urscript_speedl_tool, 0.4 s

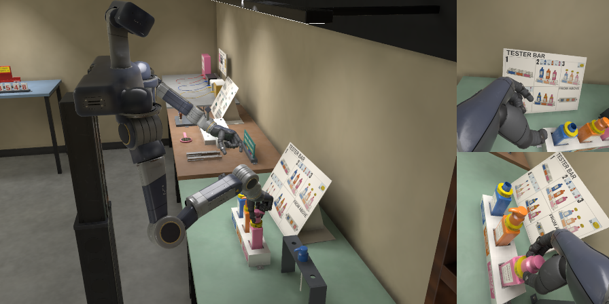R 94 778 1284, 0 100 0, 52 0 86, 23, tips 14 28 124, 24 65 125, 6 67 125, -10 41 60, -21 40 54. L 14 669 1650, 26 67 -70, -94 0 -35, 37, tips 15 -11 124, 15 -83 125, 6 -43 74, -10 -41 66, -22 -39 59. Base. Camera 1797, 0 38 93, 100 1 0

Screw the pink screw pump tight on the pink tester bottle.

speedl(in_tool([0.001, 0.002, 0.000, 0.00, 0.00, 1.87]), a=5) # right
rq_move(233) # right
set_thumb([0.002, -0.003, 0.002]) # right
set_index([0.000, 0.000, 0.000]) # right
set_middle([0.000, 0.000, 0.000]) # right
set_ring([-0.001, 0.003, -0.008]) # right
set_little([-0.001, 0.000, -0.004]) # right
speedl(in_tool([-0.001, 0.000, -0.001, 0.00, 0.00, 0.00]), a=5) # left
rq_move(155) # left
set_thumb([0.000, 0.000, 0.000]) # left
set_index([0.000, 0.000, 0.000]) # left
set_middle([0.000, 0.000, 0.000]) # left
set_ring([0.000, 0.000, 0.000]) # left
set_little([0.000, 0.000, 0.000]) # left
set_base([0.000, 0.000, 0.000])
